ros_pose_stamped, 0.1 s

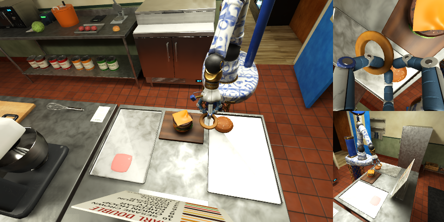R 422 -91 142, 30 1 -95, -95 -4 -30, 18, tips 0 -19 133, 14 9 131, -14 8 132. Base. Camera 924 -136 755, -62 -20 -75, -19 98 -10
pose: {position: {x: 0.4219, y: -0.0910, z: 0.1423}, orientation: {x: -0.713, y: 0.684, z: -0.106, w: 0.110}}
gripper: {position: 0.0183}
thumb: {thumb_x: 0.0000, thumb_y: -0.0187, thumb_z: 0.1330}
index: {index_x: 0.0139, index_y: 0.0086, index_z: 0.1314}
middle: {middle_x: -0.0142, middle_y: 0.0084, middle_z: 0.1319}
base: {forward: 0.0000, left: 0.0000, turn_left: 0.000}

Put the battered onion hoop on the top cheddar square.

pose: {position: {x: 0.4032, y: -0.1422, z: 0.1412}, orientation: {x: -0.654, y: 0.741, z: -0.115, w: 0.101}}
gripper: {position: 0.0037}
thumb: {thumb_x: 0.0000, thumb_y: -0.0165, thumb_z: 0.1318}
index: {index_x: 0.0126, index_y: 0.0075, index_z: 0.1308}
middle: {middle_x: -0.0122, middle_y: 0.0067, middle_z: 0.1307}
